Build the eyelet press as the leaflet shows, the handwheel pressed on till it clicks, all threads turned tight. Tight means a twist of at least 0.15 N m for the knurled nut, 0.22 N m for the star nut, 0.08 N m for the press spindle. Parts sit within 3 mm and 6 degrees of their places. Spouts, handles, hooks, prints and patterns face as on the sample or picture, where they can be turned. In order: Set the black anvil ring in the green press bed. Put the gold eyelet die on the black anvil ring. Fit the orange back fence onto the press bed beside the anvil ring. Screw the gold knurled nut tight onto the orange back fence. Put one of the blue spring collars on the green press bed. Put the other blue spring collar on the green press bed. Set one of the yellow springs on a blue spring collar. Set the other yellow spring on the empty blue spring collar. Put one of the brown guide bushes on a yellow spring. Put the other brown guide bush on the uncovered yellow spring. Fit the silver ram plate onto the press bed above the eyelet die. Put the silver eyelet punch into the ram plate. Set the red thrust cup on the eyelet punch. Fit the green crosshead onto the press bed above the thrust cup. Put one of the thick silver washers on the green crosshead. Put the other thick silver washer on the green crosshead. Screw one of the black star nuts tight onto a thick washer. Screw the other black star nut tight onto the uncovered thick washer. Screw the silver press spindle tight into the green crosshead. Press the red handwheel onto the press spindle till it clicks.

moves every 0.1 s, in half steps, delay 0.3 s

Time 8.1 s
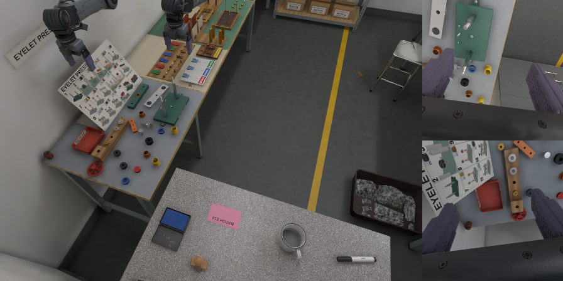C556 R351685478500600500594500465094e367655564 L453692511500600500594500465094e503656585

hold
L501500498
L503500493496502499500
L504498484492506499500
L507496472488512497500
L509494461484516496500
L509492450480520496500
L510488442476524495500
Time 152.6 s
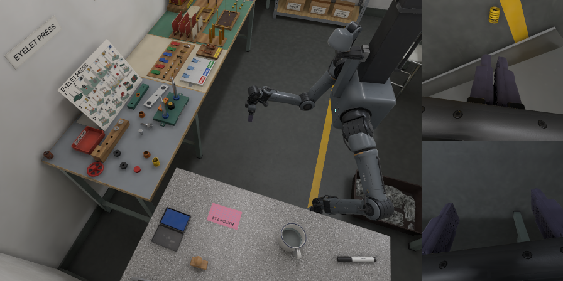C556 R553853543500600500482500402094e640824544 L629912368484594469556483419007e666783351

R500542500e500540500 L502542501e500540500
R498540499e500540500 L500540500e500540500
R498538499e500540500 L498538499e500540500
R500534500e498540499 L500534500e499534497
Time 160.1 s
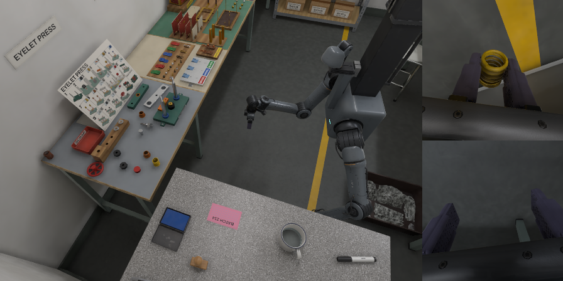C556 R553873543500600500482500402094e640842543 L627950361486593466557480421031e669817362

L508444535
L506462524
L502480512e493486491
hold
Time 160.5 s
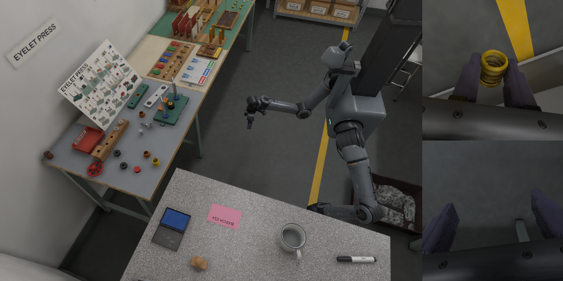C556 R553873543500600500482500402094e640842543 L630935369486593467557480420031e671806355

hold
hold
hold
R500496500 L500498500
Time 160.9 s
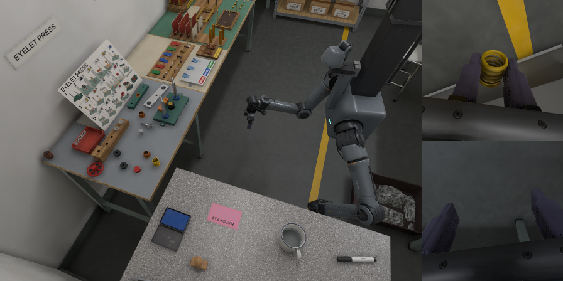C556 R553873543500600500482500402094e640842543 L630932371486593466557480420031e670804354

R500490500e500490500 L500492500e500490500
R500484500e500482500 L500484500e500482500
R500478500e502476501 L500478500e500476500
R500474500e500472500 L500472500e500472500
R500466500e500466500 L500466500e502466501
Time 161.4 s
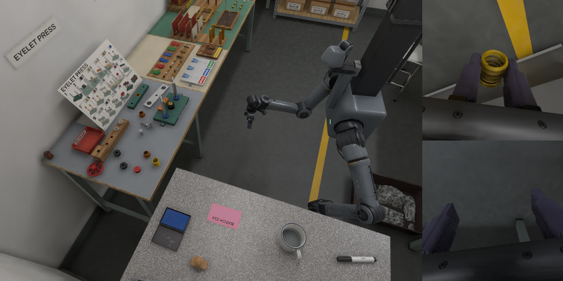C556 R553870543500600500482500402094e640840543 L630930371486593467557480420031e670802354

R500460500e500462500 L500460500e500460500
R498454499e498458499 L500454500e499454497
R498450499e498458499 L500450500e498450495
R500454500e498460499 L498454499e499454497
